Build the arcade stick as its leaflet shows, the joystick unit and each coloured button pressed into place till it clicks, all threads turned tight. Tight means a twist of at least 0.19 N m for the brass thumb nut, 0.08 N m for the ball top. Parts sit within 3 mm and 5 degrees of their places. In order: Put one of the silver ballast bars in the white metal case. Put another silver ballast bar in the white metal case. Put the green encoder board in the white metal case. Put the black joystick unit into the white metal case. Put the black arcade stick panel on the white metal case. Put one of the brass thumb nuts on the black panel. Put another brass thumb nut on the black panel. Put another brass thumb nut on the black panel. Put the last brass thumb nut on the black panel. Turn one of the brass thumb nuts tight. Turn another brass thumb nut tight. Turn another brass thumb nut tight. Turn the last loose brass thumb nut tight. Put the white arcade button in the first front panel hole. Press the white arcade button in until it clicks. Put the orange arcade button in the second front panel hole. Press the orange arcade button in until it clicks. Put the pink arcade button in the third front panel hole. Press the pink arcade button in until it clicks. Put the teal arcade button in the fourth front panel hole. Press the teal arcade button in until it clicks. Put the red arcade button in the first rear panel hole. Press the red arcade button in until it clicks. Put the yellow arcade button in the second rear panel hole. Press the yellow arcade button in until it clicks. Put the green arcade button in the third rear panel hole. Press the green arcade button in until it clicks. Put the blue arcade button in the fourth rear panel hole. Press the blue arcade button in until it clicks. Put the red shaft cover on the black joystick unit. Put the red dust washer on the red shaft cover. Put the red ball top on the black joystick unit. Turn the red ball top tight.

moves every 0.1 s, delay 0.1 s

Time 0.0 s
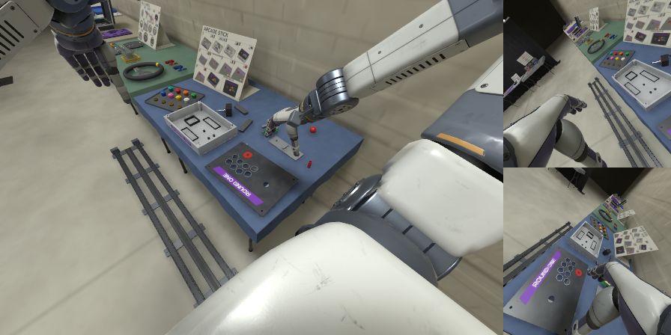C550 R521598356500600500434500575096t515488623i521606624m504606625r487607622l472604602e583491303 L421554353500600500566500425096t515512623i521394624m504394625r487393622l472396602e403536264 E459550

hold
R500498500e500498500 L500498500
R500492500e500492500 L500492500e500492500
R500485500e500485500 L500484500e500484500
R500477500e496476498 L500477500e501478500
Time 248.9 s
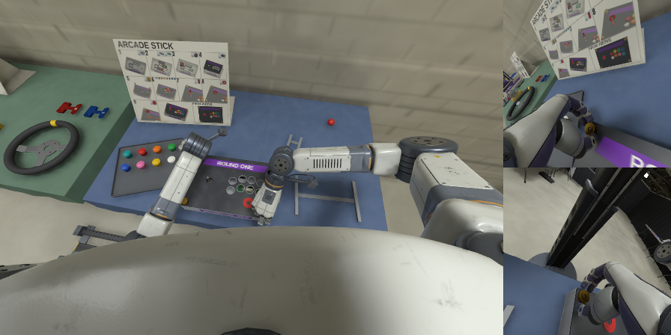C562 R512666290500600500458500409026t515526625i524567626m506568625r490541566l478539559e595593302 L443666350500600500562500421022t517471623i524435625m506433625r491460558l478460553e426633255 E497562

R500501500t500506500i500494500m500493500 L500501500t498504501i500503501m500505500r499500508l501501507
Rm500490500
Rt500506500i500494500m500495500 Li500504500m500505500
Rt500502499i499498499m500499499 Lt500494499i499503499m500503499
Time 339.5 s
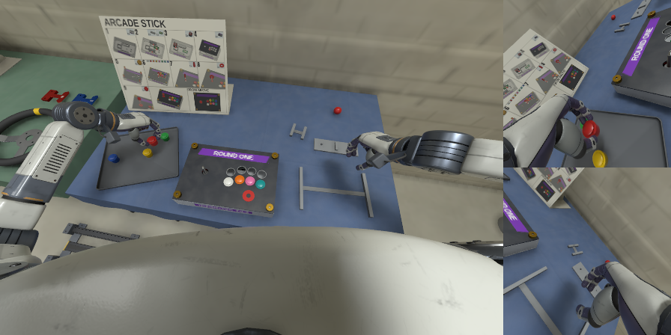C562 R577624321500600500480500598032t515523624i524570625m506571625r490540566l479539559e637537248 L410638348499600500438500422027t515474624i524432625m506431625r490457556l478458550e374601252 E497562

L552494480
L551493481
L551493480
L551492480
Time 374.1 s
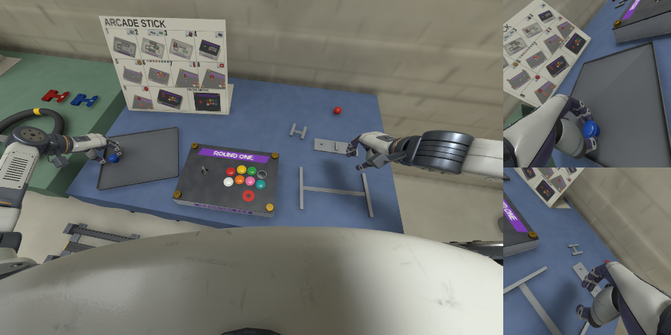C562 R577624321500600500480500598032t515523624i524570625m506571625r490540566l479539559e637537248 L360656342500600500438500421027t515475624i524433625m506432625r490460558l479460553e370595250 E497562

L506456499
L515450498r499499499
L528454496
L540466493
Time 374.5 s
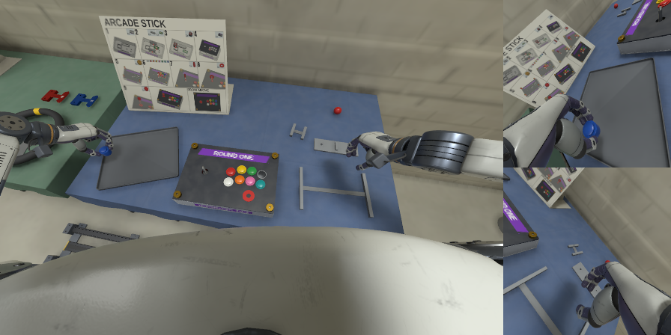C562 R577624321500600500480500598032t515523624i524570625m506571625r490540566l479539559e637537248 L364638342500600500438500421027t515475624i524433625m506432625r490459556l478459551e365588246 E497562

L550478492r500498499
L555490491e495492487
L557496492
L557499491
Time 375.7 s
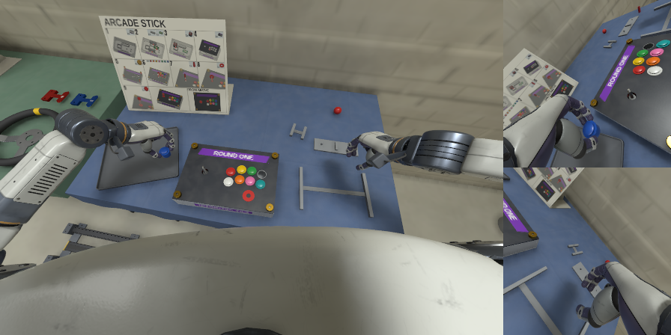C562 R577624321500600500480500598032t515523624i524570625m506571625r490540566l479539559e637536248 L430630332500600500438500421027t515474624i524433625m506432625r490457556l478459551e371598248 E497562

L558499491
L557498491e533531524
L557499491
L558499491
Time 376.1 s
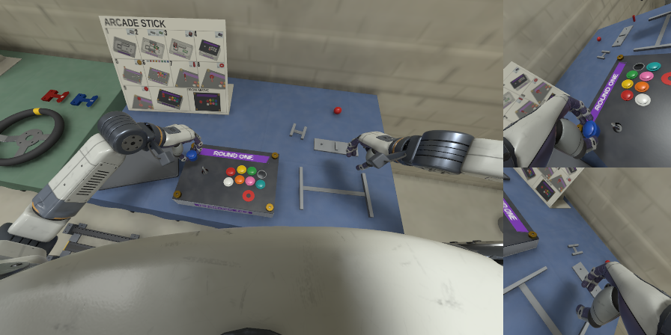C562 R577624321500600500480500598032t515523624i524570625m506571625r490540566l479539559e637537248 L451629329500600500438500421027t515474624i524433625m506432625r490457556l478459551e380607255 E497562

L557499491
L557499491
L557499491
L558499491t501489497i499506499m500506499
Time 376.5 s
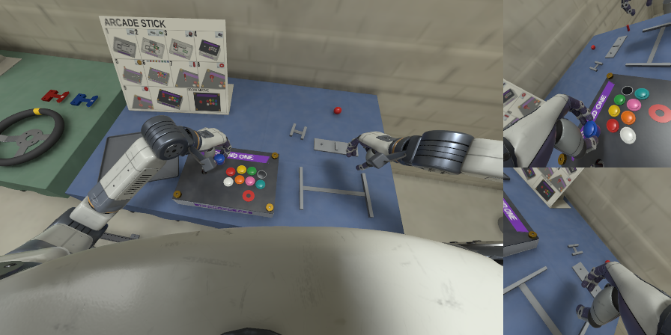C562 R577624321500600500480500598032t515523624i524570625m506571625r490540566l479539559e637537248 L477629325500600500438500421013t516466623i523438624m506437624r490457556l478459551e401619269 E497562

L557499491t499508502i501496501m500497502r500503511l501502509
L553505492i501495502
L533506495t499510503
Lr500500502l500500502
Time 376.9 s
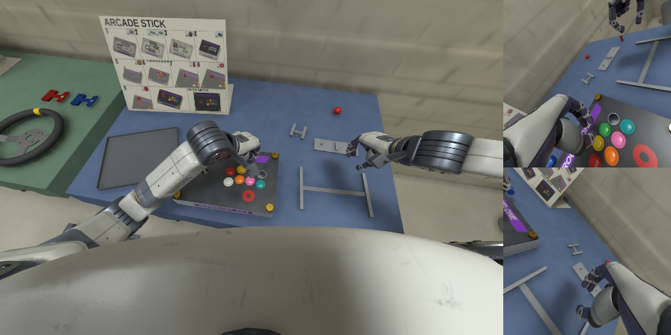C562 R577624321500600500480500598032t515523624i524570625m506571625r490540566l479539559e637537248 L499630321500600500438499422019t515469624i524436625m506435625r490460565l479461559e418623275 E497562

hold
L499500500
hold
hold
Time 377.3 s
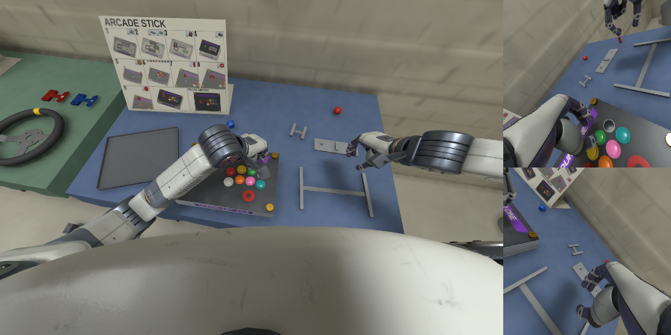C562 R577624321500600500480500598032t515523624i524570625m506571625r490540566l479539559e637537248 L500630321500600500438500421022t515472625i524435626m506435625r490460566l479461560e419623275 E497562

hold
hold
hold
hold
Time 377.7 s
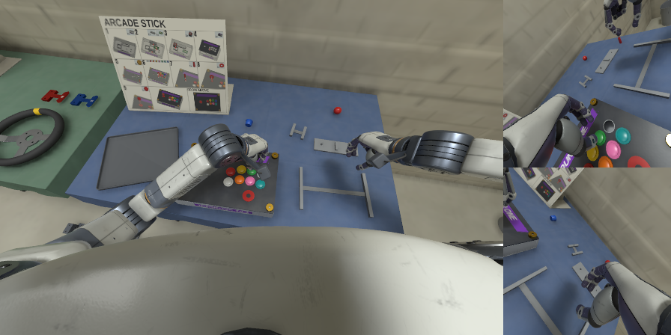C562 R577624321500600500480500598032t515523624i524570625m506571625r490540566l479539559e637537248 L500630321500600500438500422022t515472625i524435626m506435625r490460566l479461560e419623275 E497562

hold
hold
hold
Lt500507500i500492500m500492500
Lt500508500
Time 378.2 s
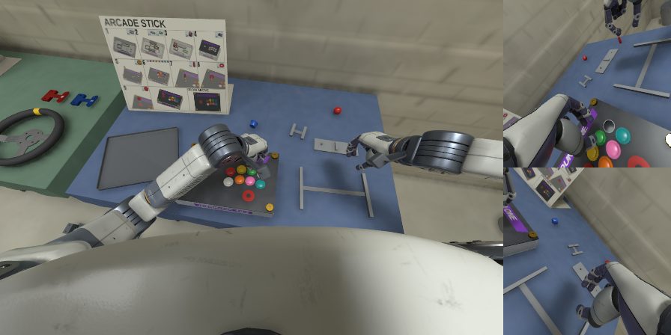C562 R577624321500600500480500598032t515523624i524570625m506571625r490540566l479539559e637537248 L500630321500600500438500422022t515472625i524435626m506435625r490460566l479461560e419623275 E497562

hold
hold
hold
hold
hold
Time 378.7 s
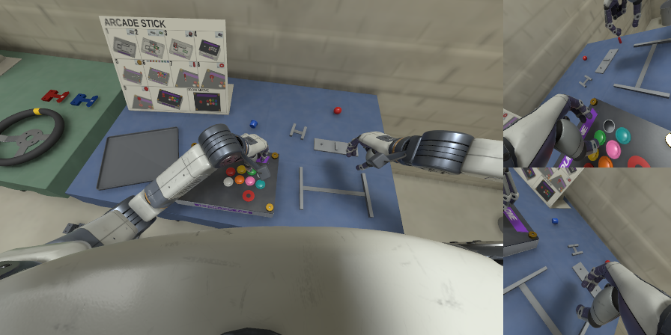C562 R577624321500600500480500598032t515523624i524570625m506571625r490540566l479539559e637537248 L500630321500600500438500422038t515480625i524427626m506427625r490460566l479461560e419623275 E497562

hold
B500500502
B500500511
B500500526
B500500542
B500500554
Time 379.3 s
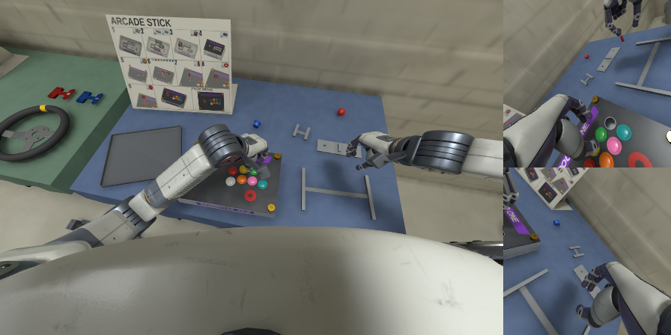C562 R577624321500600500480500598032t515523624i524570625m506571625r490540566l479539559e636537251 L500630321500600500438500422038t515480625i524427626m506427625r490460566l479461560e417623273 E497562

B500500564
B499499569
B499499570
B500499566
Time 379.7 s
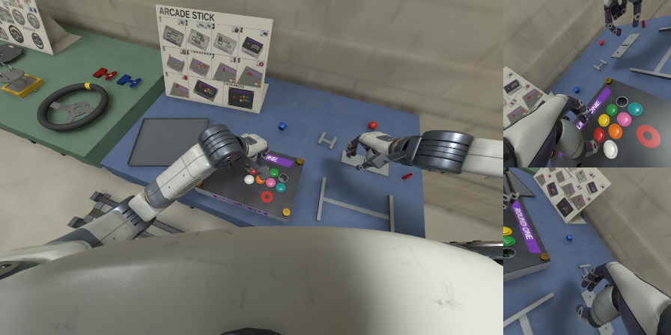C562 R577624321500600500480500598032t515523624i524570625m506571625r490540566l479539559e636537252 L500630321500600500438500422038t515480625i524427626m506427625r490460566l479461560e417623272 E497562

B500500560
B500500549
B500500535
B500500518
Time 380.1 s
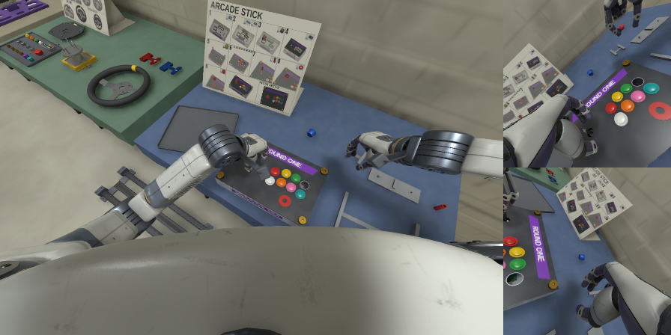C562 R577624321500600500480500598032t515523624i524570625m506571625r490540566l479539559e637537249 L500630321500600500438500422038t515480625i524427626m506427625r490460566l479461560e418623274 E497562

hold
hold
hold
hold
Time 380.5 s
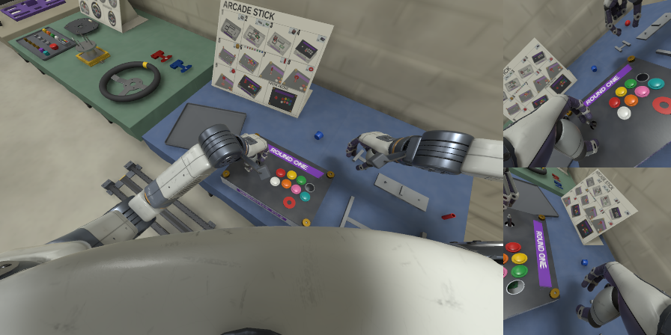C562 R577624321500600500480500598032t515523624i524570625m506571625r490540566l479539559e637537248 L500630321500600500438500422038t515480625i524427626m506427625r490460566l479461560e418623275 E497562

hold
Rt500499500i499502501m500499500
Rt500492502i498511503m499490494
Rt500479502i496523502m499476477
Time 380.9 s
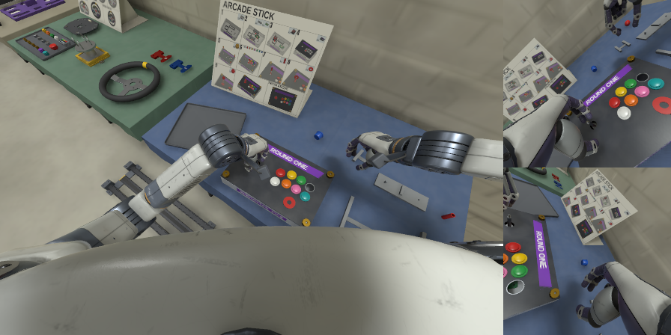C562 R577624321500600500480500598033t515523624i523572626m506570625r490540566l479539559e637537248 L500630321500600500438500422038t515480625i524427626m506427625r490460566l479461560e419623275 E497562

Rt500470500i495528499m500476462
Rt500473497i494524496m501486462
Ri495513496m501497475
Rm500498490
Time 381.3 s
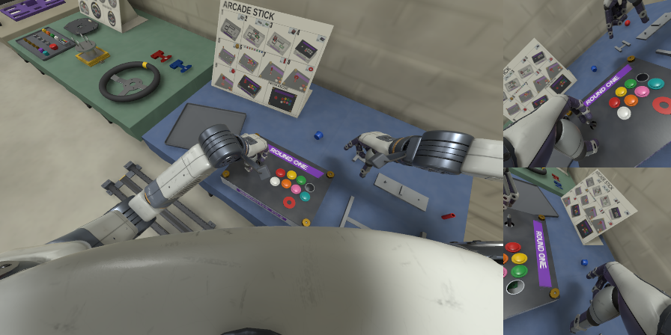C562 R577624321500600500480500598067t515492624i517603625m506545584r490540566l479539559e637536248 L500630321500600500438500422038t515480625i524427626m506427625r490460566l479461560e419623275 E497562

Rm500499494
hold
R499502504499499501500t501511501i500489500
R499504512499496503500t501516501i500489500
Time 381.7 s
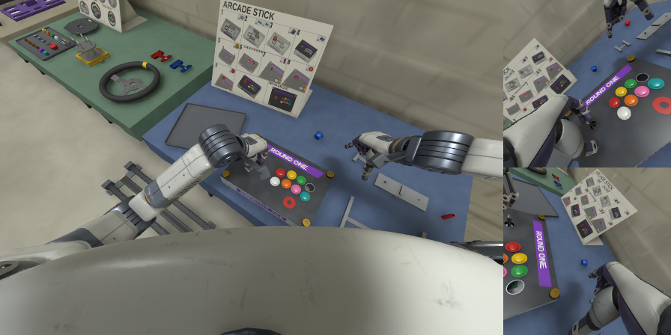C562 R577624321500600500479500598070t515488623i515601625m506544575r490540566l479539559e637537248 L500630321500600500438500422038t515480625i524427626m506427625r490460566l479461560e419623275 E497562

R498509524497493505500t500515501i500489500
R498513536496490507500t500512500i500490500
R497517542495488509500t500513500i500488500
R497518546495487511500t500508500i500493500m500500499
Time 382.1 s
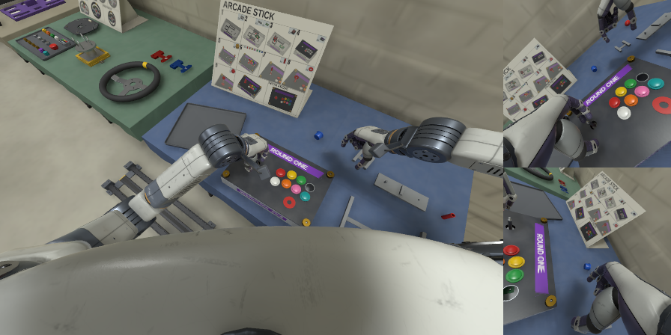C562 R576628329494600496471503596046t515505624i515588626m506544575r490540566l479539559e638550250 L500630321500600500438500422038t515480625i524427626m506427625r490460566l479461560e419623275 E497562

R494518548495486512500t500503500
R493518548495485511500t500503500i500498500
R493518549495485510500t500510499i500488499m500500499r500500499l500501499
R494518549495485510500t500502500i500498500m501500500r500500501l500500501
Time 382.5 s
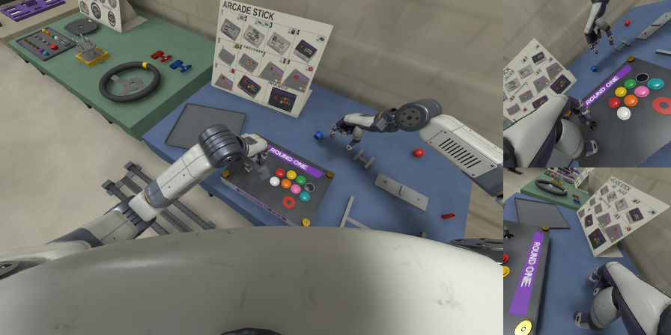C562 R574635348480597485453504588034t515513624i515581626m506544574r490540566l479539559e629584260 L500630321500600500438500422038t515480625i524427626m506427625r490460566l479461560e419623275 E497562

R495518547495486510500t500508499i500492499r500500499l501500500
R495519544495487510500t500497500i500505500m500500501r500500501l500500501
R496518538496489508500
R497519525498493505500
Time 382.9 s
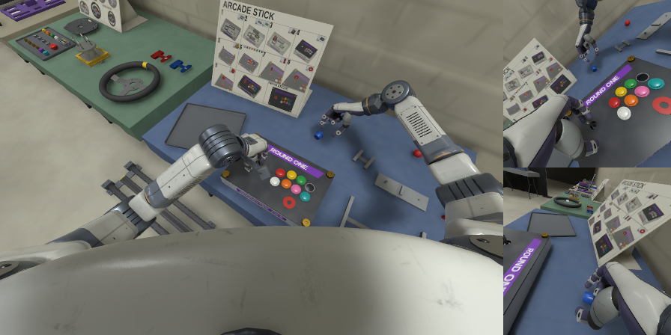C562 R570643369469591471434501575025t515519624i515575625m506544574r490540566l479539560e608597288 L500630321500600500438500422038t515480625i524427626m506427625r490460566l479461560e419623275 E497562

R499517512499496502500
R501511503
hold
R501501500
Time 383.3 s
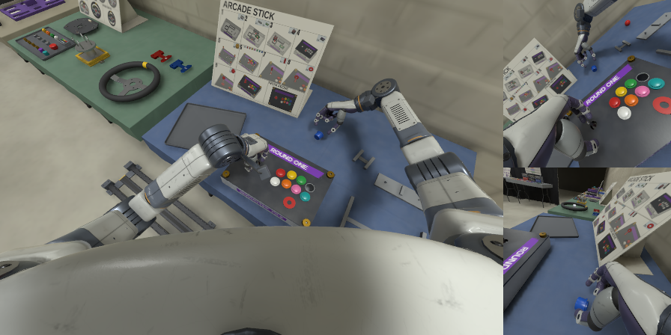C562 R570648373467589468430500571030t515516624i515578625m506544574r490540566l478539560e602597293 L500630321500600500438500422038t515480625i524427626m506427625r490460566l479461560e419623275 E497562

hold
hold
hold
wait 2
R500507500500502500500
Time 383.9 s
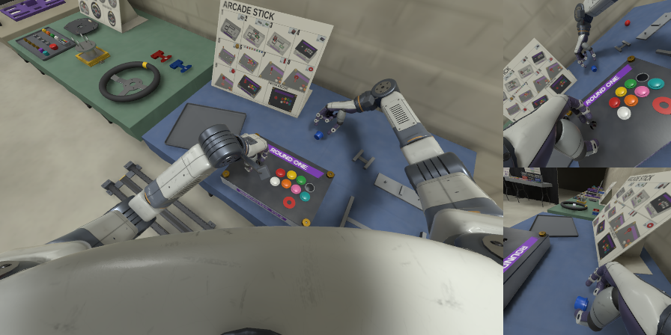C562 R570648373468589468430500572030t515516624i515578625m506544574r490540566l478539560e603597293 L500630321500600500438500422038t515480625i524427626m506427625r490460566l479461560e419623275 E497562

R500514500500504500500
R500520499500504500500
R500521500
R500521500
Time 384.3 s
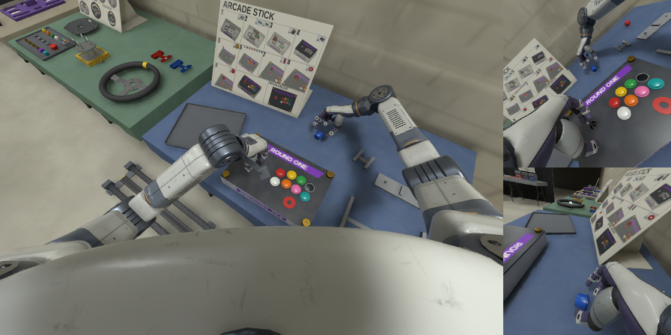C562 R570655373466589470433500575030t515516624i515578625m506544574r490540566l478539560e601600292 L500630321500600500438500422038t515480625i524427626m506427625r490460566l479461560e419623275 E497562

R500517500
R500510500
hold
hold
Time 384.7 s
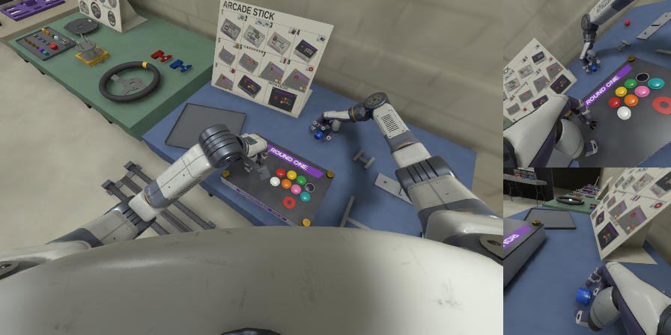C562 R570660373466589470433500575030t515516624i515578625m506544574r490540566l478539560e599601293 L500630321500600500438500422038t515480625i524427626m506427625r490460566l479461560e419623275 E497562

Rt500506500i500494500
Rt500512500i500488500
Rt500512500
Rt500507500i500492500
Ri500497499m500500499r500500499l501500499
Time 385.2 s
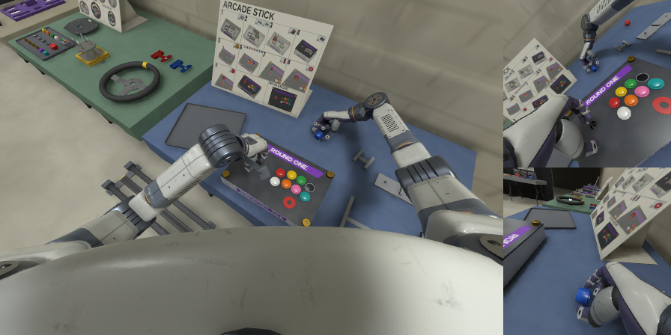C562 R570660373466589470433500575016t515525624i515569625m506544574r490540566l478539560e599601293 L500630321500600500438500422038t515480625i524427626m506427625r490460566l479461560e419623275 E497562

Rt500507498i501492498m500500497r500500497l501500497
Rt501512497i502487497
Ri501488497m500500497r500500497l501500497
Rt501513497i501487497m500500497r500500497l501500497
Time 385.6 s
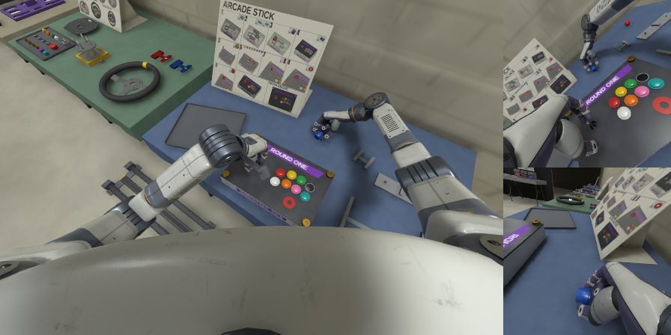C562 R570660373466589470433500575013t515527624i516567625m506544572r490540564l479539558e599601293 L500630321500600500438500422038t515480625i524427626m506427625r490460566l479461560e419623275 E497562

Rm500500497r500500497
Rm500500497r500500497l500500498
Ri502487496m500500497r500500497l500500498
hold
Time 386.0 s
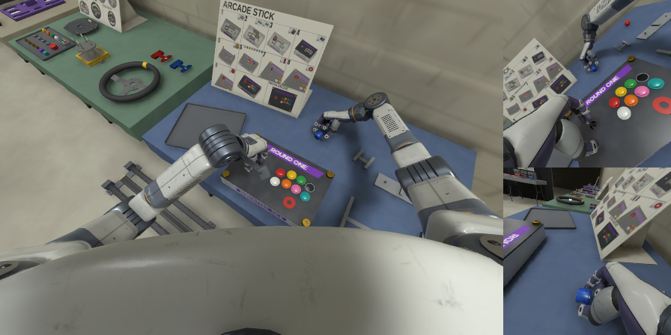C562 R570660373466589470433500575013t515528624i515566625m506544567r490540560l479539554e599601293 L500630321500600500438500422038t515480625i524427626m506427625r490460566l479461560e419623275 E497562

Rm500500497r500501498l500501498
R500494500
R500484500m500500497r500501498
R499470496503499500500
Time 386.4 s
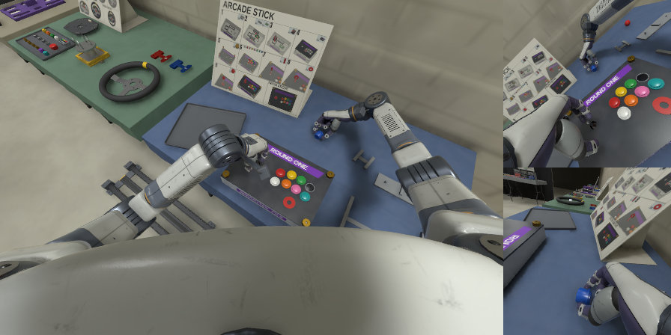C562 R570657373466589470433500575013t515527624i515566625m506544564r490541558l479540552e600601292 L500630321500600500438500422038t515480625i524427626m506427625r490460566l479461560e419623275 E497562

R496459488507496498500m500501498r499501499l500501499e528493478
R491460475514492495500e536493465
R486471462521487493500
R482483452526484492500r500502499l500501499
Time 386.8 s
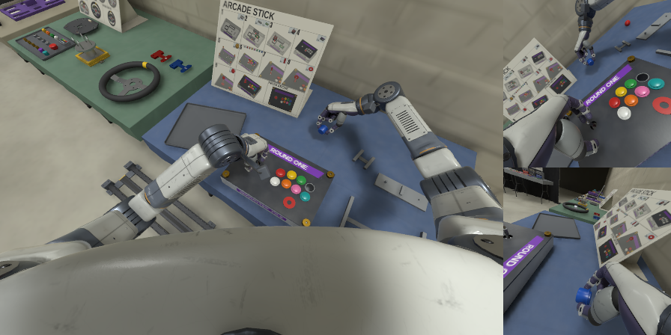C562 R567643365475595484426492567013t515527624i515566625m506545562r490541557l478541551e613598279 L500630321500600500438500422038t515480625i524427626m506427625r490460566l479461560e419623275 E497562

R482488449528483491500
R482489450528483491500
R482490451527483491500
R482490451527483491500
